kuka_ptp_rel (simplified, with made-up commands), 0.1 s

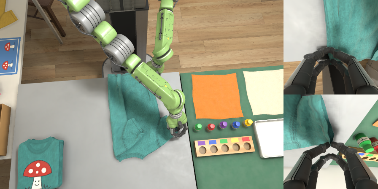R joints -45 34 14 31 148 65 107, 565 224 49, 42 15 -89, -28 96 3, 0, tips 18 -8 147, 18 7 148, -18 5 147, -18 -4 147. L joints -11 -56 40 103 42 -101 133, 238 120 27, 2 -20 -98, 2 -98 20, 0, tips 19 2 147, 18 -7 147, -18 -7 148, -18 7 148. Torso joints 795. Base. Camera 725 21 1179, -32 3 -95, 10 99 0

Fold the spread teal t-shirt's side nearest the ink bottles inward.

R: PTP_REL {A1 0.30, A2 -0.80, A3 0.58, A4 2.21, A5 -0.27, A6 2.69, A7 -1.64}
R: SET_thumb({thumb_x 0.0, thumb_y 2.9, thumb_z -3.0})
R: SET_index({index_x 0.0, index_y -4.0, index_z -4.0})
R: SET_middle({middle_x 0.0, middle_y -3.9, middle_z -3.9})
R: SET_ring({ring_x 0.0, ring_y 3.9, ring_z -3.9})
L: PTP_REL {A1 -0.54, A2 0.08, A3 0.23, A4 0.34, A5 0.20, A6 -1.08, A7 0.89}
SET_torso({t1 1.1})
